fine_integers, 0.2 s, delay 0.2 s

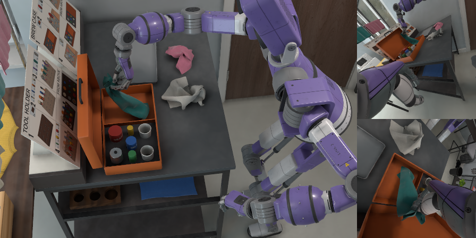R 671 -197 988, 72 11 -69, -65 44 -62, 0, tips 6 54 120, 21 44 123, 4 68 125, -12 54 121. L 282 368 902, 6 -7 -100, -64 77 -9, 30, tips 15 -24 125, 21 -69 125, 4 -69 125, -12 -70 122. Base. Camera 551 1104 2507, -6 -58 -81, -99 13 -2
67110,-19714,98786,-12937,19834,-4268,0,591,5412,12001,2130,4430,12349,402,6791,12458,-1216,5379,12143,28248,36762,90243,-10557,29211,-1276,3042,1499,-2387,12465,2078,-6915,12525,386,-6944,12519,-1222,-7003,12202,0,0,0

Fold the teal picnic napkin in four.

68285,-19676,98192,-12549,20081,-4525,0,1762,7171,11165,1909,3278,11762,428,6209,12303,-1210,5334,12130,28267,36784,90228,-10557,29212,-1286,3045,1491,-2364,12444,2063,-6955,12507,372,-6955,12524,-1218,-6954,12199,4,-3,1
